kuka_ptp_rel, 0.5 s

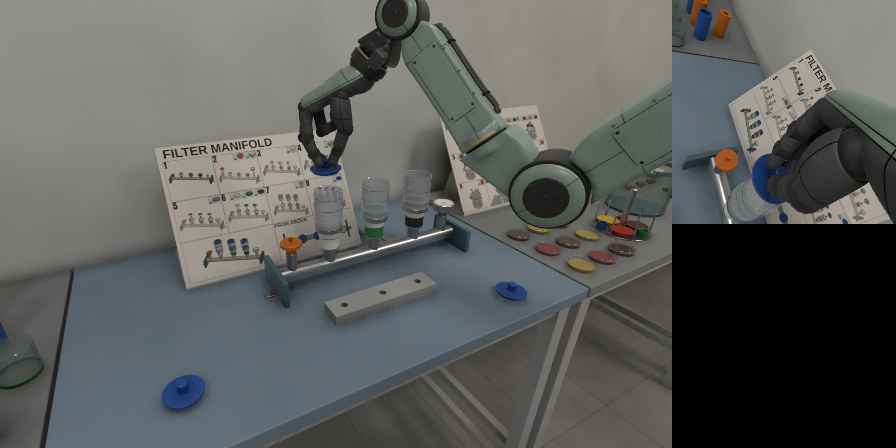R joints -2 36 102 8 -102 -9, 719 70 272, 0 1 -100, 96 26 0, 5, tips 20 43 148, 31 65 150, 8 68 150, -13 52 67. Torso joints 662. Camera 293 628 473, 53 -73 -43, -81 -58 0

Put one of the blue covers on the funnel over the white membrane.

PTP_REL {A1 1.42, A2 0.62, A3 -0.65, A4 0.89, A5 -0.11, A6 -0.92}
GRIP(0.0)
